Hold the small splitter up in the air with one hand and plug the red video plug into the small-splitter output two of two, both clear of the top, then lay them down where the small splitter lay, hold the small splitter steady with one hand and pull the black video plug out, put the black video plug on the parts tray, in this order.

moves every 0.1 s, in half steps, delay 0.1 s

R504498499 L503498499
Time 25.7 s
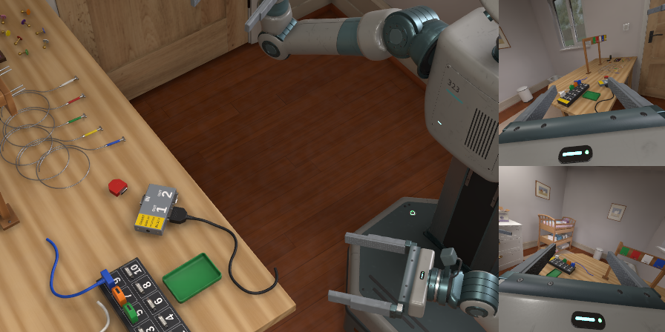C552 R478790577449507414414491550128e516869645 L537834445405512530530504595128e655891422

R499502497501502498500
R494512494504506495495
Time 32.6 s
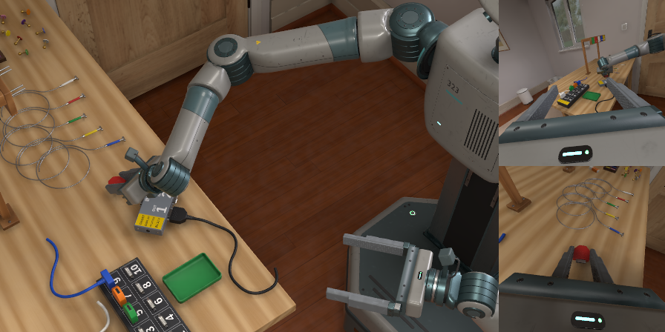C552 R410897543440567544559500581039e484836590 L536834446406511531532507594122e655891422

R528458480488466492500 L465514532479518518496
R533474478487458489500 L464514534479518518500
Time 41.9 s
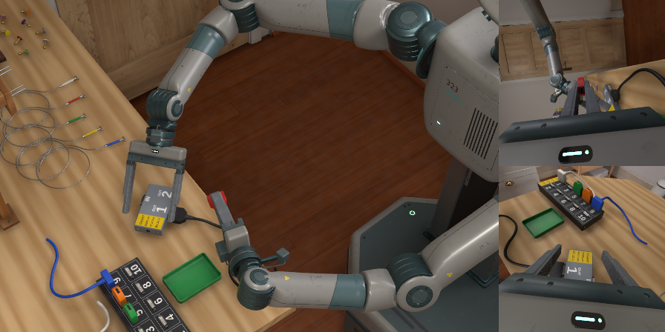C552 R433891511484570430403500523101e491830629 L475869511466511593509599491014e582871457

hold
hold
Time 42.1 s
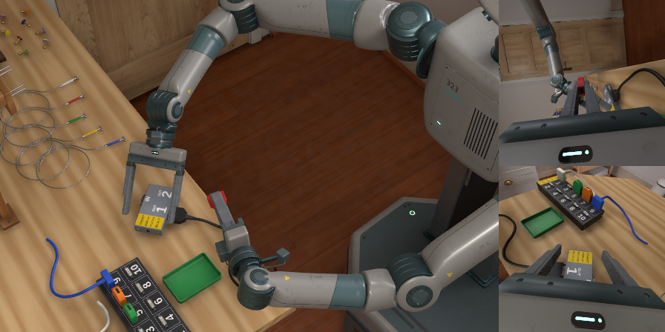C552 R433892511483570431403500523101e490830629 L475869511466511593509599491014e582871457

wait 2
R503502499499498502497
R503510497
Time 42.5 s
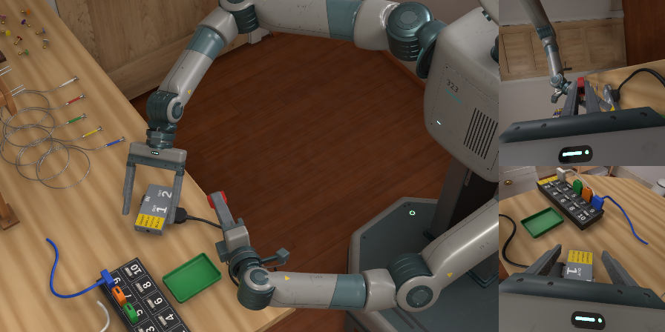C552 R433892511483570431403500523101e490830629 L475869510466511593509599491014e582871457

R502522494498498499494
R503532492498498499490
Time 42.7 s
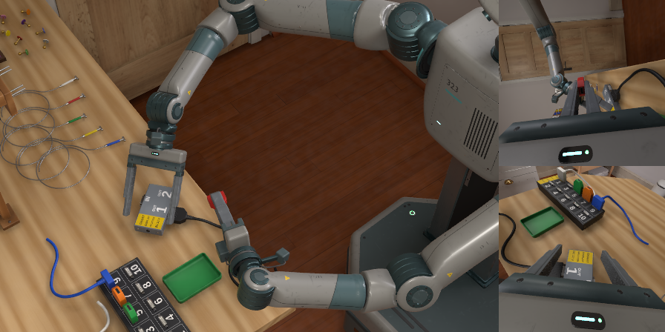C552 R433893511483570430403499522092e490830629 L475869510466511593509599491014e582871457

R501538492e496516482
R501536490
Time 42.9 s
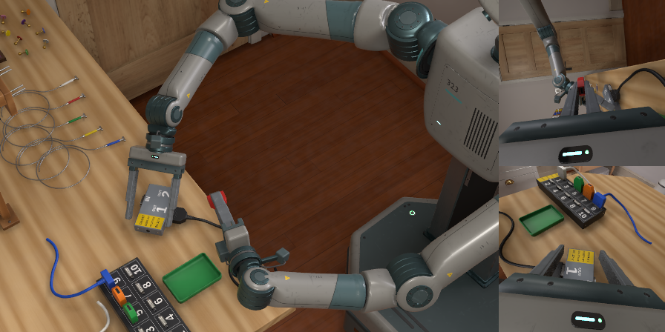C552 R433896510484570430402500522088e490832628 L475869510466511593509599491014e582871457

R503526492
R501516496
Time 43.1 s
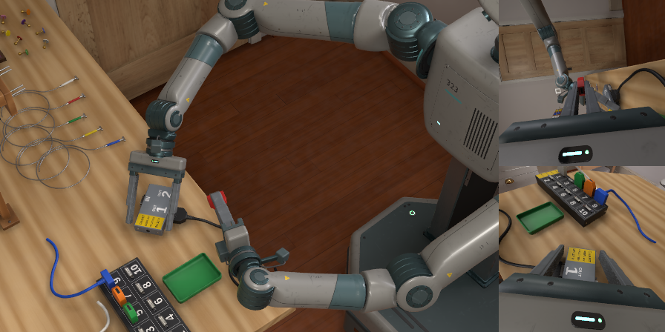C552 R433899510484569430402500522088e490833627 L475869511466511593509599491014e582871457

hold
hold
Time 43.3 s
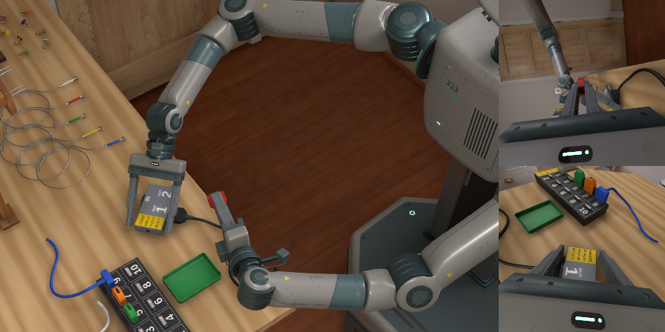C552 R433900509484569430402500522088e490833626 L475869510466511593509599491014e582871457

hold
R503498499500500500460
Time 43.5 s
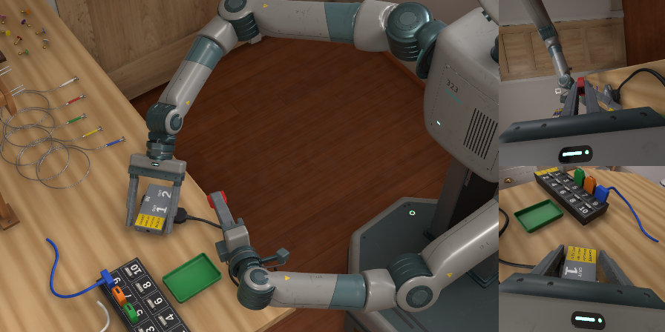C552 R433901509484569430402500522088e490833626 L475869511466511593509599491014e582871457

R503496499500500500460
R503496499500500500460
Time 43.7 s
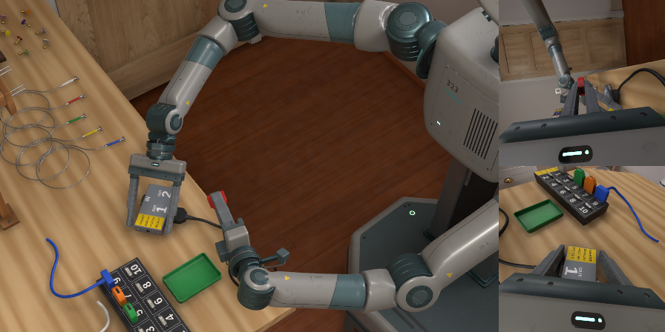C552 R433901509484569430402500522071e490833626 L475869510466511593509599491014e582871457

R503496499500500500490
R503496499500500500490
R504496499500500500490
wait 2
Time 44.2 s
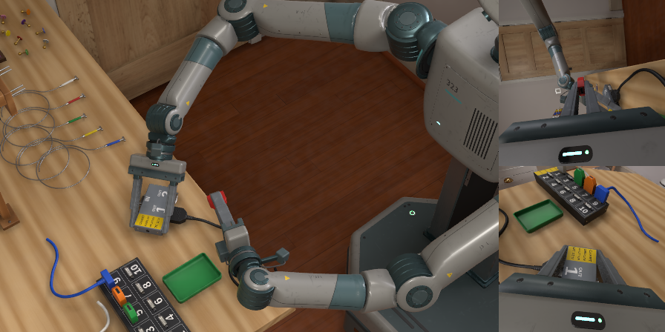C552 R433901509484569430402500522069e490833626 L475869510466511593509599491014e582871457

hold
hold
R502496501
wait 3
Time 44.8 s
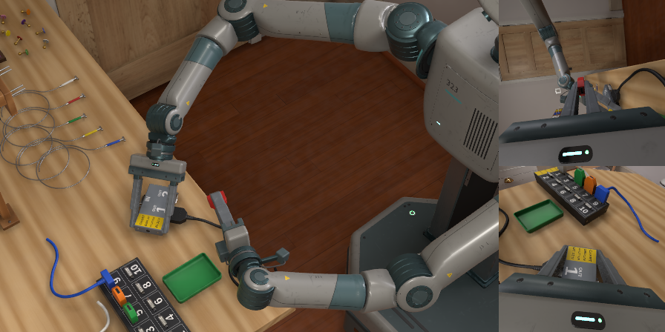C552 R433901509484569430402500522069e490833626 L475869510466511593509599491014e582871457

hold
R503486499 L499494502497496497500
R503472499 L495490507494490494500
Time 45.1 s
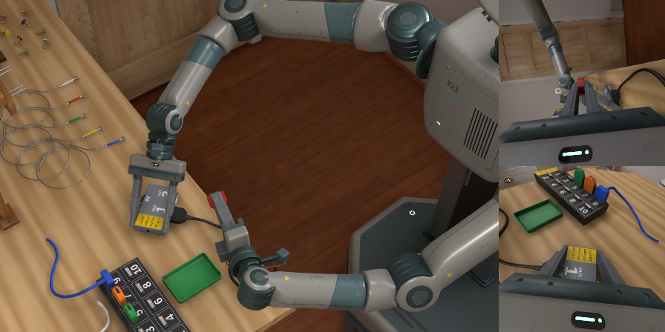C552 R433901509484569430402500522069e490833626 L475869510466511593509599491014e582871457

R504450499499500497500 L491484514489478490500e517520495
R504434501500502494500 L487476519486470485500
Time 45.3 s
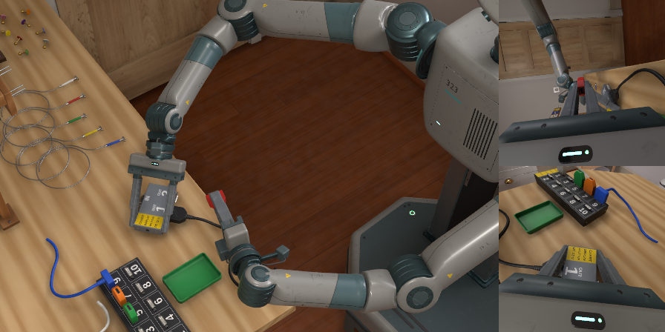C552 R433899509484569430402500522069e490833626 L474869511464514592511599489014e583871456

R504428501498504482500 L486472522483462481500
R506434500497506471500 L483468524482460479500
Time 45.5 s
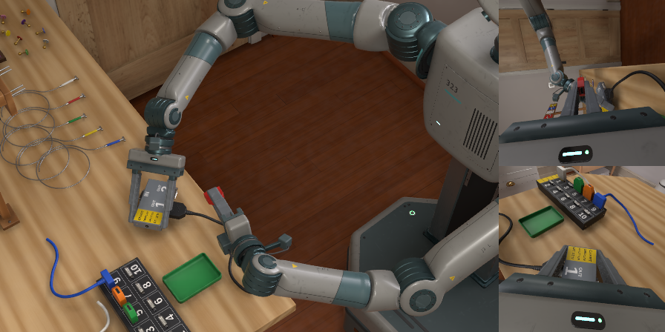C552 R433894509485569429403502522069e490831627 L473867513457520588517598486014e585874456

R507444498495506460500 L483468524482458479500
R510452497493508455500 L481468523482458479500
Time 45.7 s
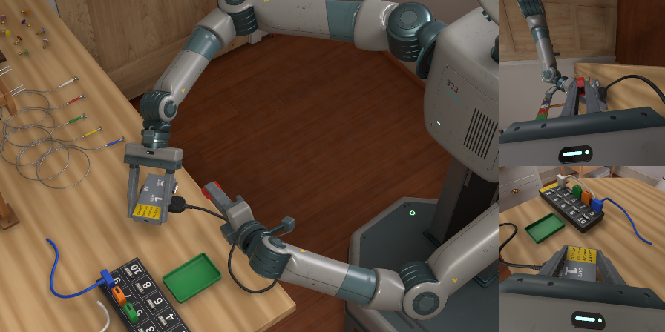C552 R433889509490570429403510524069e490830627 L471865515449528581524595483014e586874454

R510454497492510450500 L483468524482458479500
R509454499492510450500 L483468524482458479500e471464503
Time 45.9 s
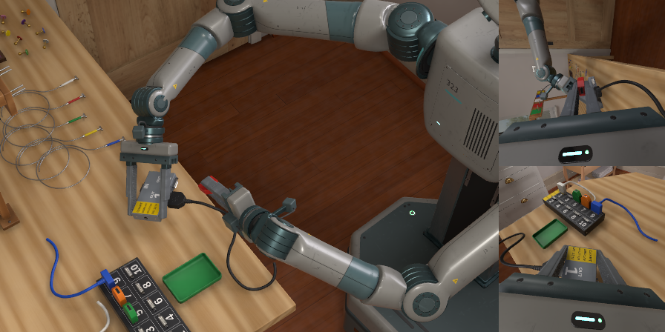C552 R434886509497569428406523526069e489829625 L469863517442535573532593482014e586873452

R509452499492510450500 L486466522482458479500e463458514
R507454498492510450500 L486468522480458478500e455452526
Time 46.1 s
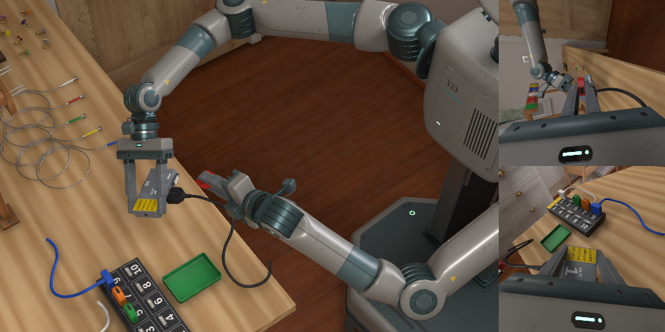C552 R434882509504567426411536528069e488829623 L468860518436542564540590481014e585870451

R507456498493508453500 L486466521480458478500e449446535
R507460498493508459500 L486468521480458478500e445438540
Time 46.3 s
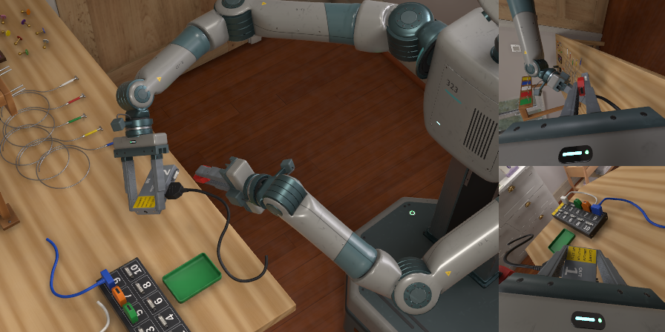C552 R435879509511564424418549529069e488829621 L467858520432549554547586481014e581867453

R507470498496506469500 L484474520483462481500e447432536
R504480499 L478486520485466484500e450424527
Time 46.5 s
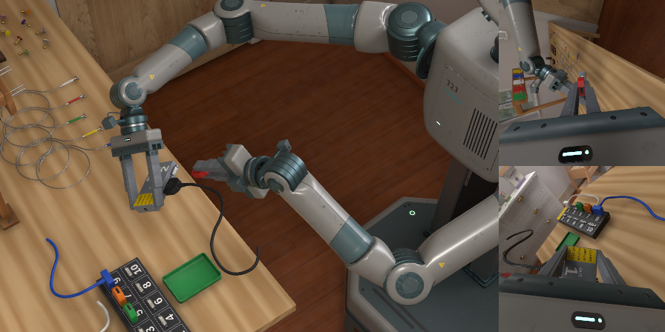C552 R435876509517561423425559530069e487829619 L465856522430556543555582482014e577863455

R504488499500502489500 L469506521489476490500e459430519
L461522520494486494500e469444516
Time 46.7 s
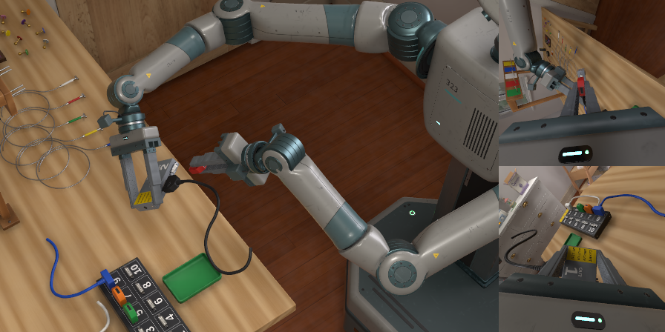C552 R435875509519560422428562530069e487829618 L463855524429561534560579484014e573857458

L462530516e479466518
L467526514
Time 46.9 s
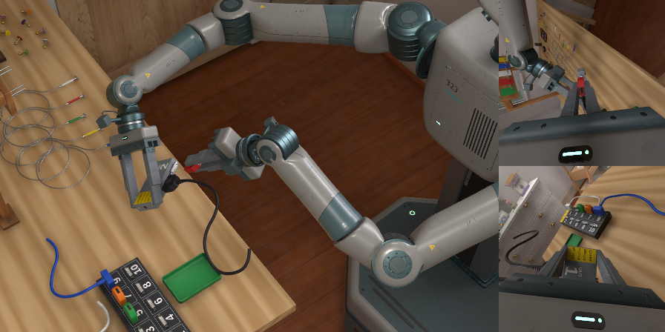C552 R435875509520559422429563530069e486829617 L460857525429563530562577485014e571852459

L481516510
L492508506
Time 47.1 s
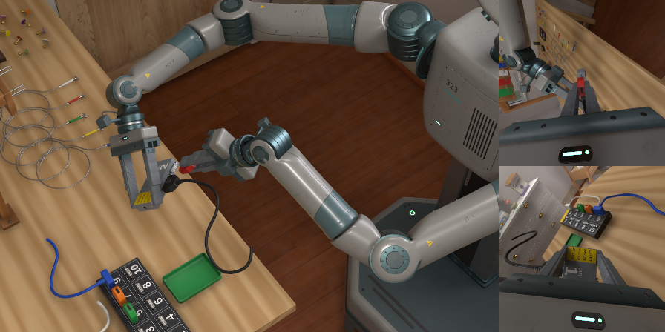C552 R435875509520559422429563530069e486829617 L457860527429563530562577485014e569850460

hold
hold
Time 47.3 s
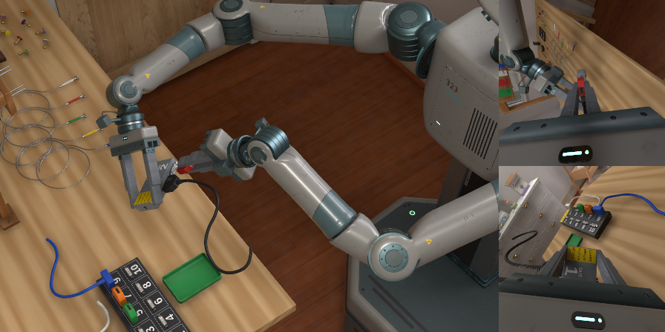C552 R435875509520559422429563530069e486829617 L456860527429563530562577485014e569850461

hold
L500500500
L497502501
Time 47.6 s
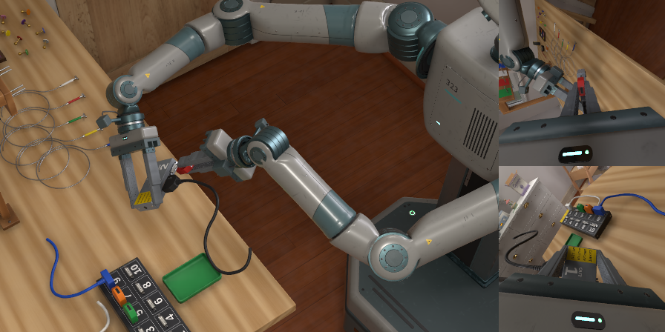C552 R435875509520559422429563530069e486829617 L456860527429563530562577485014e569850461

L494506504
L492508506e495488502
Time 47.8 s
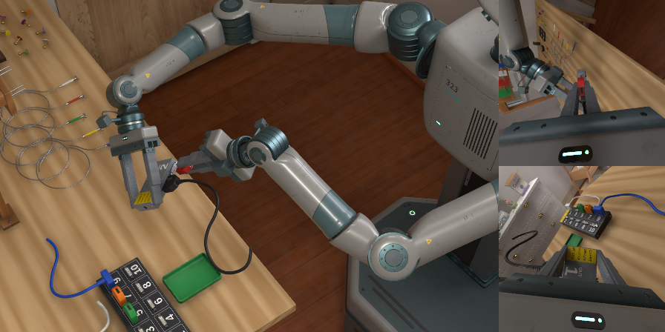C552 R435875509520559422429563530069e486829617 L456861527429563530562577485014e569850462

L492508506e494482498
L490506503e493476495
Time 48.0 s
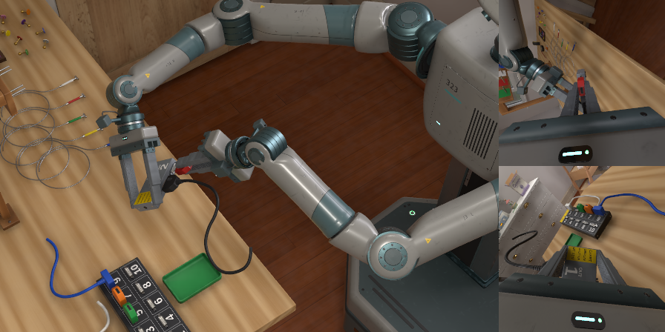C552 R435875509520559422429563530069e486829617 L455862528429563530562577485014e569850462

L493506502
R504496501501502498500 L492506504
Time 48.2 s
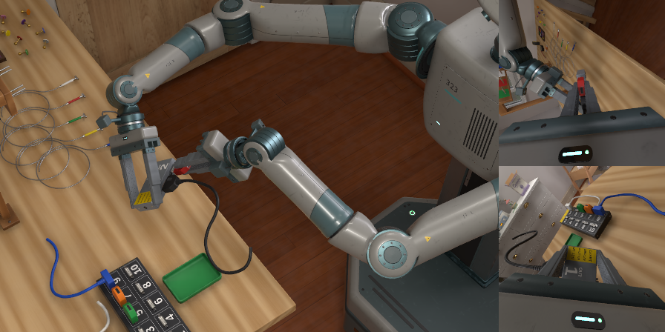C552 R435875509520559422429563530069e486829617 L454863528429563530562577485014e568848461

L492508506
R504496501503504497500 L491510507
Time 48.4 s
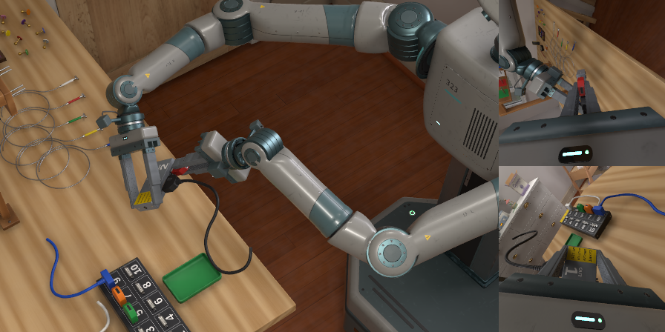C552 R435875509520559422429563530069e486829617 L453863528429563530562577485014e568847461

R504494499503506497500 L487510506
R505492498506506496500 L485512505
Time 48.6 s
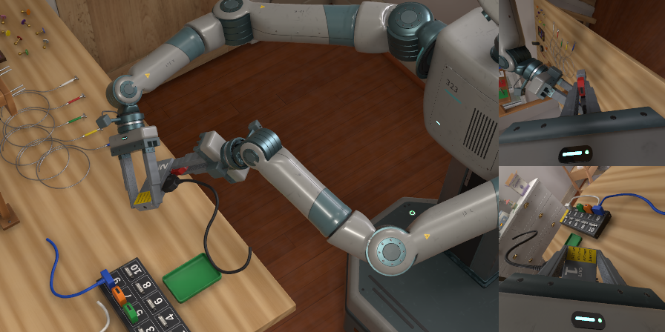C552 R435875509520559422429563530069e486830617 L452864529429563531562577485014e568847462

R506492496506508496500 L483514505
L483516505
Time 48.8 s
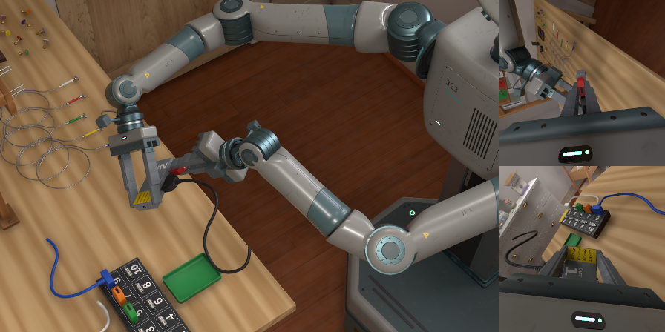C552 R434876510520560422429563531070e486830617 L452864529429563531562577485014e567846463

L486514504
L489512502
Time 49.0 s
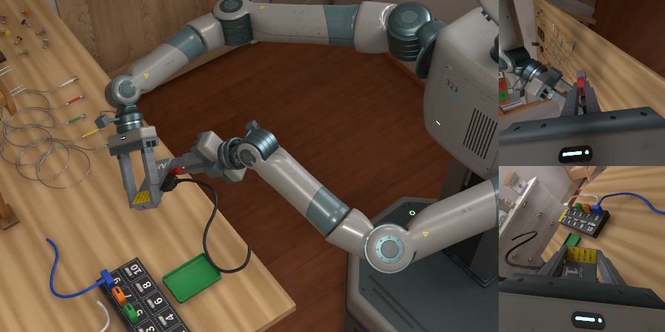C552 R434876510520560423429563531070e486829617 L451865530429563531562577485014e567846464

R511488493504508495500
hold
